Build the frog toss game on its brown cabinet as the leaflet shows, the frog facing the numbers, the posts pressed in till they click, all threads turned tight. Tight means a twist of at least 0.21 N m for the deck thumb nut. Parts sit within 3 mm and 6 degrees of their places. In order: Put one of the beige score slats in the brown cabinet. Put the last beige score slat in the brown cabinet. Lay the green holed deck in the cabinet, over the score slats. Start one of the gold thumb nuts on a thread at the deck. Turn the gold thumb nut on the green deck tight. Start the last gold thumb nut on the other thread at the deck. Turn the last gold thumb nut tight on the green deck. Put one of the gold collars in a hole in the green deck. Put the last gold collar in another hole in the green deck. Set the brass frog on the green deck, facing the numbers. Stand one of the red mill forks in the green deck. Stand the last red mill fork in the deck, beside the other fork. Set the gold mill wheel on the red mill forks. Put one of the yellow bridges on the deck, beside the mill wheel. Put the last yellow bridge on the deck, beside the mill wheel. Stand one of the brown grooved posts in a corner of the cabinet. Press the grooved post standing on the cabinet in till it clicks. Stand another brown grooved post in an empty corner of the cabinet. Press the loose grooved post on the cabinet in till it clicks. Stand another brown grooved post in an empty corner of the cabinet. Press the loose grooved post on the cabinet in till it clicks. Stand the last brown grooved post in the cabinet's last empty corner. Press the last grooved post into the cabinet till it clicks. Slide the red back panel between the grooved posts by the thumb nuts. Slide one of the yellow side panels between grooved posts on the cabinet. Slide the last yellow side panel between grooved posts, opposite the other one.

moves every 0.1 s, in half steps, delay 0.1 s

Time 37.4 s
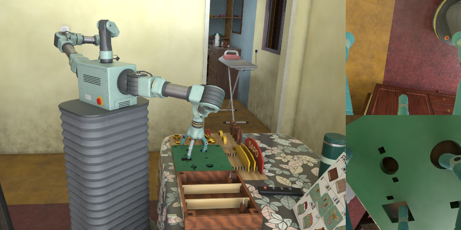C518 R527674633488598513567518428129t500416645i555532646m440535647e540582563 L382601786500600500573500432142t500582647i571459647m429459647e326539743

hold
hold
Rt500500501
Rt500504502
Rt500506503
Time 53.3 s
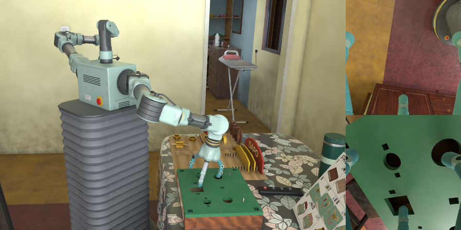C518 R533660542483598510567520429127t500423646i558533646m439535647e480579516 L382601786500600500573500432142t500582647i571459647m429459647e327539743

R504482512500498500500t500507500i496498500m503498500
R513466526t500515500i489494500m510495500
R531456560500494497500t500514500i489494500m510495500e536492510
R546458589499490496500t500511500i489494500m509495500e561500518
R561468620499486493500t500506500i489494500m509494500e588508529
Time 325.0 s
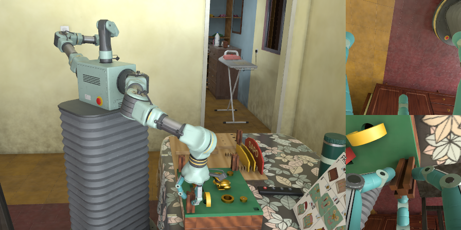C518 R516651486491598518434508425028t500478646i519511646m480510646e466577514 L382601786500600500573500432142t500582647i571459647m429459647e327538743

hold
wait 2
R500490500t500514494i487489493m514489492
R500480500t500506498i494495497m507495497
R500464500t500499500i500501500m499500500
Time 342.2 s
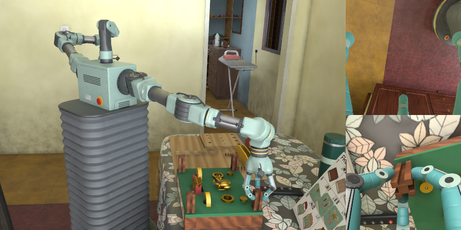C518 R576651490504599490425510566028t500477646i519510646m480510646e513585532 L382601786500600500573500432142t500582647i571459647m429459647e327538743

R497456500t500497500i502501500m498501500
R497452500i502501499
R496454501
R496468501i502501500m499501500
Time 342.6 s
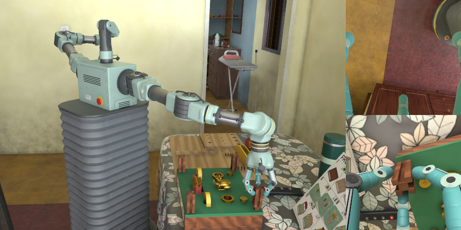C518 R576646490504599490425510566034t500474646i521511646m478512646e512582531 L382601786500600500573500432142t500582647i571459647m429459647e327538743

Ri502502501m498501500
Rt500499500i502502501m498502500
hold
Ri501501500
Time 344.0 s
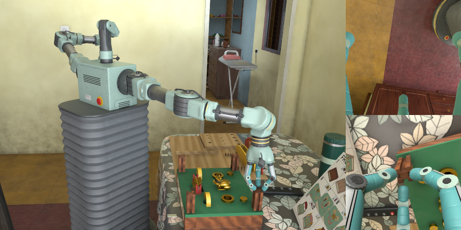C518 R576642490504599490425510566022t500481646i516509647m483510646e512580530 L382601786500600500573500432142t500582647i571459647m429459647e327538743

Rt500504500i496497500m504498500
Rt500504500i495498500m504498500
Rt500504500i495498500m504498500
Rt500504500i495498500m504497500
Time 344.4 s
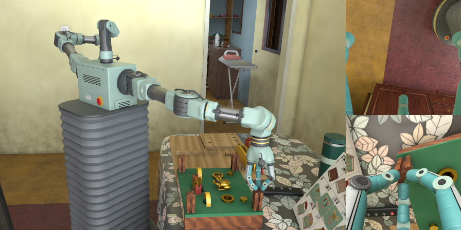C518 R576642490504599490425510566012t500486646i512506647m487508646e512580530 L382601786500600500573500432142t500582647i571459647m429459647e327538743

Rt500504500i495497500m504497500
Rt500504500i495497500m504497500
Rt500504500m504498500
Rt500504500m505498500
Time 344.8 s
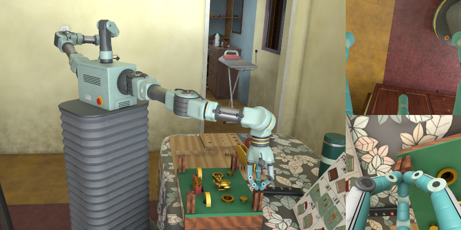C518 R576642490504599490425510566002t500491646i506504647m491505647e512580530 L382601786500600500573500432142t500582647i571459647m429459647e327538743

Rt500501499i497498498m502499499
R497502500t500504498i493495496m506497497
R497510500
R497518500t500505498m506497497
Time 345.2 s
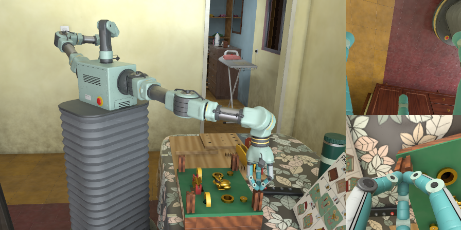C518 R576642490504599490425510566000t500492647i506503648m493504647e512580530 L382601786500600500573500432142t500582647i571459647m429459647e327538743

R499520498
R497520500
R499524498
R500526497t500504498i494498497
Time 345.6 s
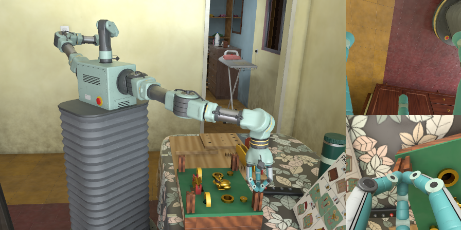C518 R575644491505599490425510566000t500491647i505502647m493502646e512581531 L382601787500600500573500432142t500582647i571459647m429459647e327538743

Rm505499498
R502518493i494500498
R502506493t500514492i483494490m515494491
R502502493t500522486i473488480m526488481
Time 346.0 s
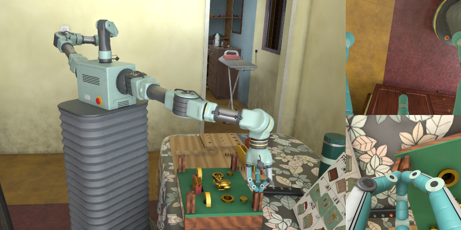C518 R575644491505599489425511566000t500491647i506501646m493501646e513581531 L381601787500600500573500432142t500582647i571459647m429459647e327538743

Rt500526482i469484473m530485474
Rt500525483i469483473
Rt500524484m529484475
R500500500
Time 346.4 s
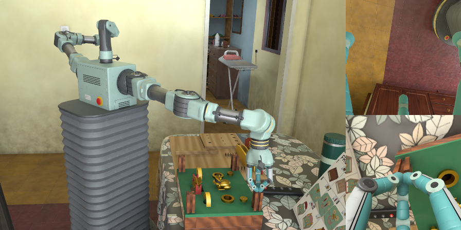C518 R575644490504599490425510566000t500493645i504502646m494502645e512581530 L382601786500600500573500432142t500582647i571459647m429459647e327538743

hold
hold
R502482506t500523485i470484474m528485476
R505466522500496500500t500513491i481490484m518490485
R515458560500490500500t500493498i503503497m497502497e476488486
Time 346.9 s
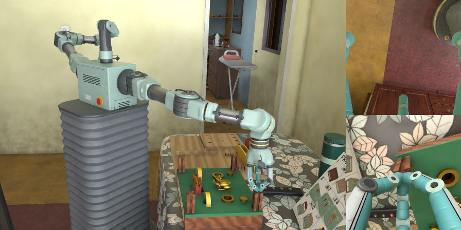C518 R576643491504599490425510566000t500493646i504503646m494502646e512580530 L382601786500600500573500432142t500582647i571459647m429459647e327538743

R522464603503482500500t500480501i519512501m481511501
R531478640503476500500t500481501i521513502m480512502
R533488659504472502500t500483502m483510503
R536498666504470502500i509505501
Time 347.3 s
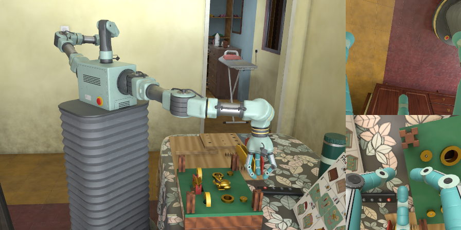C518 R580638508505599491419509558032t500475646i520512647m479511646e508579528 L382601786500600500573500432142t500582647i571459647m429459647e327538743

R536502669505470503500t500497500i503501500m498502500e533502525
R539504669505470503500e548506534
R539504669505470503500t500501500i499499500
R539506669504470502500
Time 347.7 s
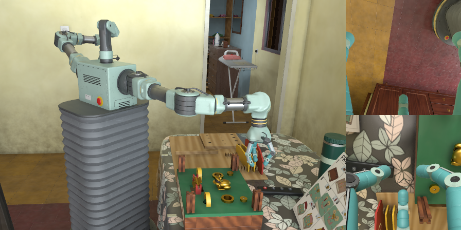C518 R586639536504600493410507543043t500471646i525515647m475514647e513578531 L382601786500600500573500432142t500582647i571459647m429459647e327538743

R537506670504470502500
R536506669504470502500t500501500m501500500
R538506668504470505500
R538506668504470505500
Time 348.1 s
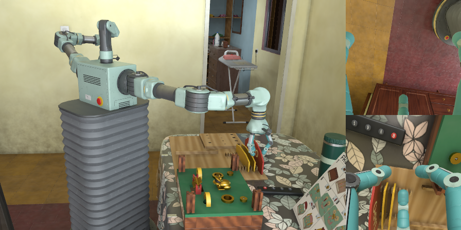C518 R593640564504600496404505527041t500472646i524514647m475514646e523578540 L382601786500600500573500432142t500582647i571459647m429459647e327538743

R539506669504470505500
R539506669503470503500
R538508668503470503500e573498619
R535514662503470503500e568498625
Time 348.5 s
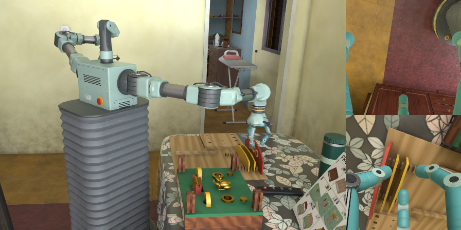C518 R599642592501600498401502510040t500472646i524514647m476514646e536578555 L382601786500600500573500432142t500582647i571459647m429459647e327538743

R532518651503472503500
R528526624503478500500
R519528590503484500500
R510522551
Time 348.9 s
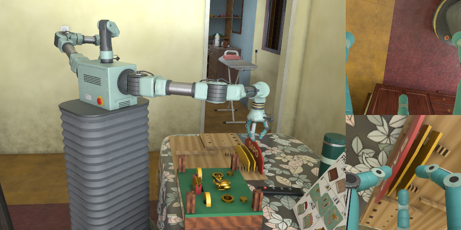C518 R604646616500600499400500495040t500472646i524514647m476514646e546578576 L382601786500600500573500432142t500582647i571459647m429459647e327538743

hold
hold
hold
hold
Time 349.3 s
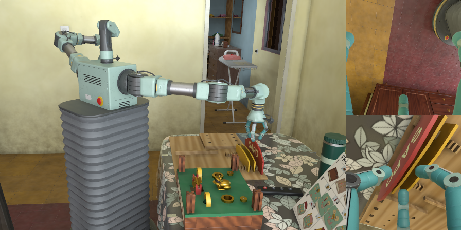C518 R605648621500600500400500493040t500472646i524514647m476514646e547580582 L382601786500600500573500432142t500582647i571459647m429459647e326538742

hold
R499514498t500504500i495497499m504498500
R499530498
R499540498t500504500m504498500
R499538498t500504500i497498500m504498500
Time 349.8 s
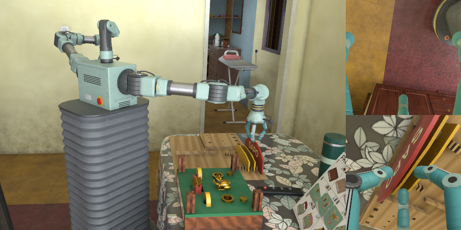C518 R606651621500600500400500493033t500476646i521512646m478513646e547582583 L382601786500600500573500432142t500582647i571459647m429459647e326538742

R499524498t500505498i493496497m507496497
Rt500502500i499499500m502499500
Rt500505498i494496497m507496497
Rt500499502i502501502m498501502
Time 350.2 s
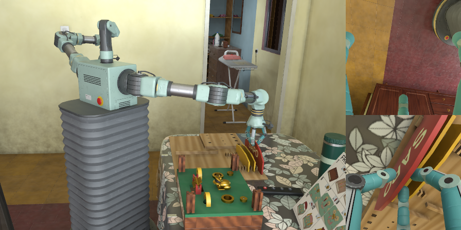C518 R606655621500600500400500493023t500480645i516509645m483510645e547583583 L382601786500600500573500432142t500582647i571459647m429459647e326538742

Rt500503499i495497498m505497498
Rt500497502i503502502m497501502
Rt500499501m498501501
Rt500500501i501501502m499500502
Rt500505500i497498501m503498501
hold
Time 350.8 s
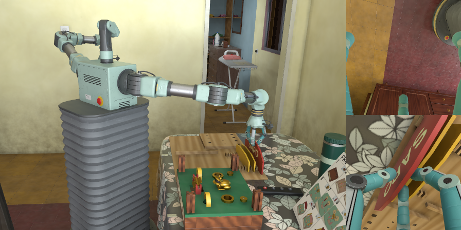C518 R606655621500600500400500493024t500480647i517510646m483510646e547583583 L382601786500600500573500432142t500582647i571459647m429459647e326538742

Rt500505500i495497500m505497500
Rt500505500i495497500m505497500
Rt500505500i495497500m505497500
Rt500500499i495497500m506497500
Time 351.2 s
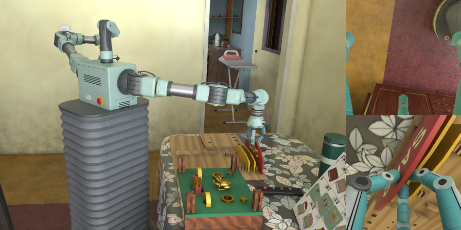C518 R606655621500600500400500493013t500486647i512507647m488507647e547583583 L382601786500600500573500432142t500582647i571459647m429459647e326538742

Rt500499499i500500499m506496499
Rm507495499
Rt500509497i491494495m509494494
Rt500517492i481489488m517489486
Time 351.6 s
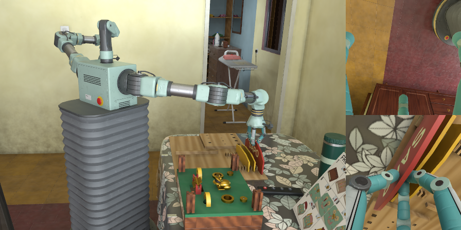C518 R606655621500600500400500493008t500484647i510506647m493505648e547583583 L382601786500600500573500432142t500582647i571459647m429459647e326538742

Rt500524487i473484480m524485478
hold
R496478498m523485480
R496456498i477486482
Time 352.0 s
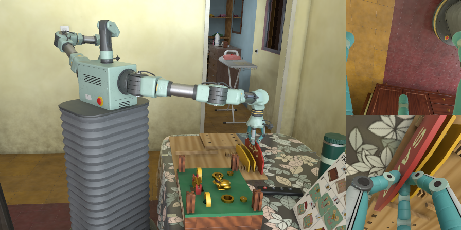C518 R606656621500600500400500493002t500487646i506504645m495504646e547583583 L382601786500600500573500432142t500582647i571459647m429459647e326538742

R494420489
R488392476
R479380445
R465384412
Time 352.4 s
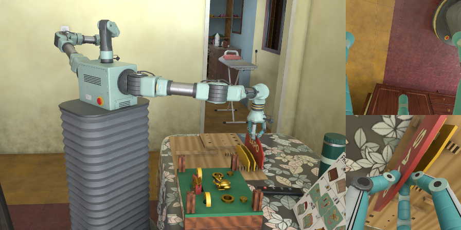C518 R605646620500600500400500493002t500487646i506505645m495504646e547579580 L382601786500600500573500432142t500582647i571459647m429459647e326538742

R453402381
R446422363
R443440353
R442452352
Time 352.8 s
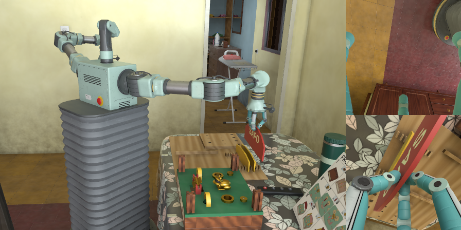C518 R599629603500600500400500493002t500487646i506505645m495504646e540573563 L382601786500600500573500432142t500582647i571459647m429459647e326538742

R439460348
R439464348
R440466346
R440466346
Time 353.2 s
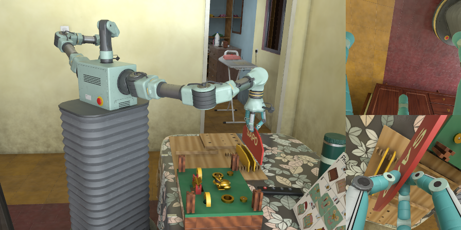C518 R590622578500600500400500493002t500487646i506505645m495504646e529577546 L382601786500600500573500432142t500582647i571459647m429459647e327538743

R440468346e425500432 Le504498502
R440470346e422478435 Le504498502
R442474349e421460443
R444478355e423452449
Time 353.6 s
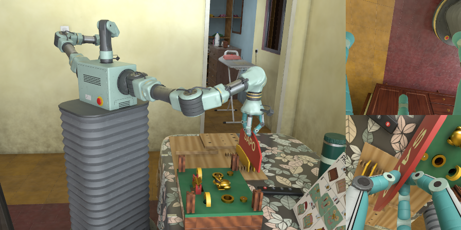C518 R580617553500600501400500493002t500487646i506505645m495504646e516578533 L382601786500600500573500432142t500582647i571459647m429459647e327538743

R453490381e436462462
R464502408
R479508445
R487506472
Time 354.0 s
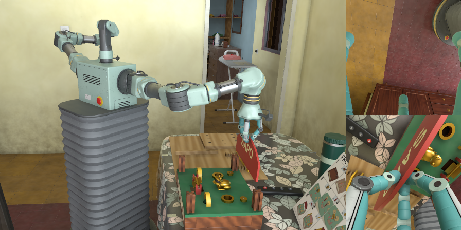C518 R573615531500600500400500493002t500487646i506505645m495504646e505572526 L382601786500600500573500432142t500582647i571459647m429459647e327538743

hold
hold
R497496500
hold
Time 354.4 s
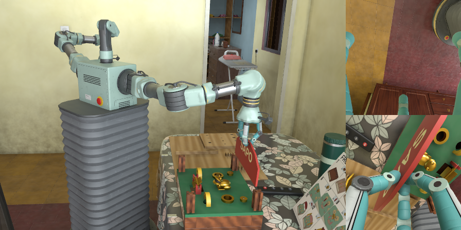C518 R572617528500600500400500493002t500487646i506505645m495504646e503572525 L382601786500600500573500432142t500582647i571459647m429459647e327538743

R497498500499500498500
R498502501499500496500
R497506503498498494500
R497508503499498493500
R497508503
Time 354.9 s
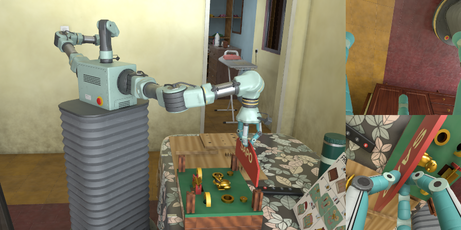C518 R572618528502600499400502492002t500487646i506505645m495504646e502573524 L382601786500600500573500432142t500582647i571459647m429459647e327538743

R498508501500500497500
R497506500
R499504498
R497504500
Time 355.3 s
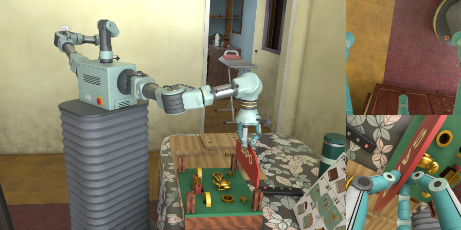C518 R572619528503600499400503492002t500487646i506505645m495504646e501574524 L382601786500600500573500432142t500582647i571459647m429459647e327538743

R497504500
R497506500
R497506500
hold
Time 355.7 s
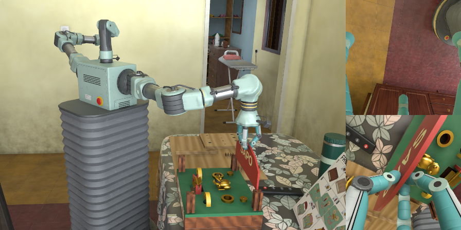C518 R572621528503600499400503492002t500487646i506505645m495504646e501575524 L382601786500600500573500432142t500582647i571459647m429459647e327538743

hold
hold
hold
R497510500
R499524498
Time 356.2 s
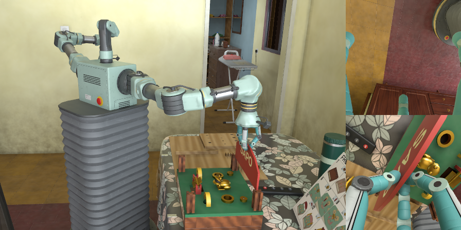C518 R572622528503600499400503492002t500487646i506505645m495504646e501575524 L382601786500600500573500432142t500582647i571459647m429459647e327538743

R499544498
R497554500e497532500
R497562500
R497560500
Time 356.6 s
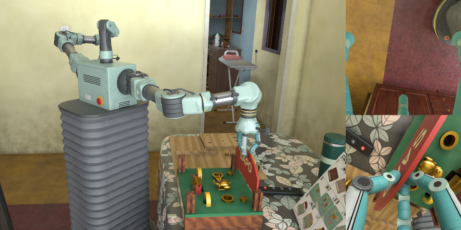C518 R572629528503600499400503492002t500487646i506505645m495504646e501578523 L382601786500600500573500432142t500582647i571459647m429459647e327538743

R497550500
R497536500
R497520500
hold
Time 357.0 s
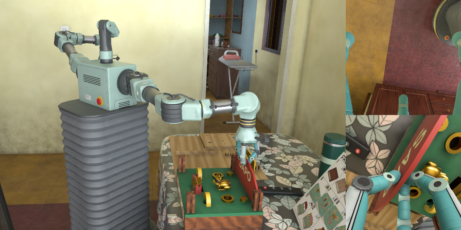C518 R572638528503600499400503492002t500487646i506505645m495504646e500582523 L382601786500600500573500432142t500582647i571459647m429459647e327538743

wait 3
Rt500511494i488492492m512492491
R499496498t500499500i499500500m501500500
Rt500498500i501501500m499501500
Rt500498500i502501500m498501500
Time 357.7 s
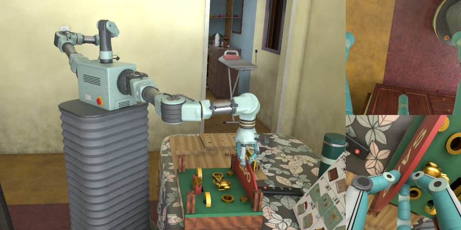C518 R572638528503600499400503492003t500486647i506505645m495505646e500583523 L382601786500600500573500432142t500582647i571459647m429459647e327538743

R497494500t500497499i503501499m497501499
R497490500t500493500i508504500m490505500
R497472500t500492500i509504501m489505500
R500456503t500497500
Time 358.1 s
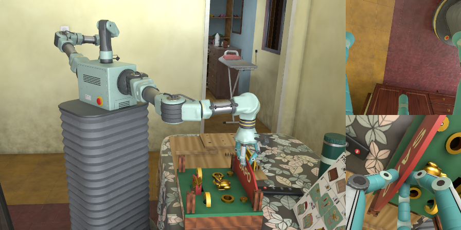C518 R572638528503600499400503492012t500482646i510507645m491507646e500583523 L382601786500600500573500432142t500582647i571459647m429459647e327538743

R507444528i505502501
R515448557500500503500t500502500e538482518
R527472597499500506500e558492530
R536498625499500508500e574500543
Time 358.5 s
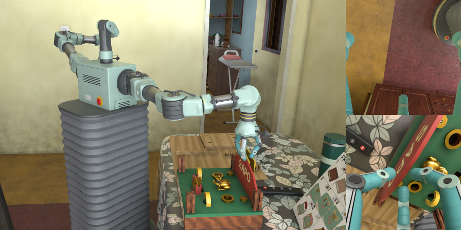C518 R573630533503600499400503492026t500479646i517510646m482511646e504579525 L382601786500600500573500432142t500582647i571459647m429459647e327538743

R542522641500500510500
R544534647500500510500
R544538647500500510500
R543540645500500510500
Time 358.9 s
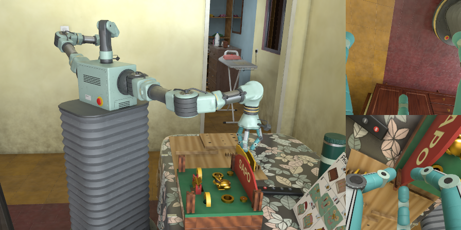C518 R579632553498600499400498492026t500479646i518511646m482511646e514579532 L382601786500600500573500432142t500582647i571459647m429459647e327538743

R543540645500500510500
R543542645500500510500
R543544645501500507500
R543546645501500507500e584498617
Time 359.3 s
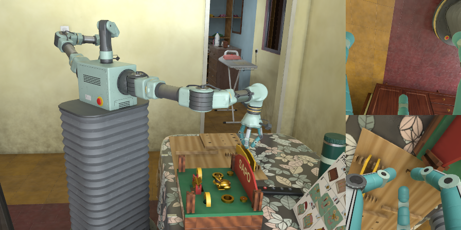C518 R586639578492600498401492492026t500479646i518511646m482511646e529578546 L382601786500600500573500432142t500582647i571459647m429459647e327538743

R542548644501500507500e580502628
R540552642499500508500
R537558632501502507500
R533562617501502507500
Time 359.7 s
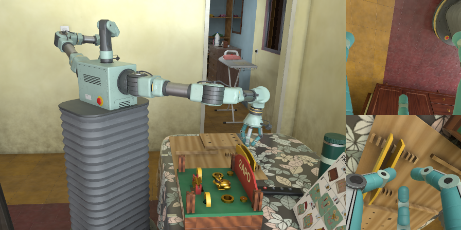C518 R594648602486599498401486492026t500479646i518511646m482511646e542578567 L382601786500600500573500432142t500582647i571459647m429459647e327538743

R525562588
R515556557
R507538528500500500500
hold
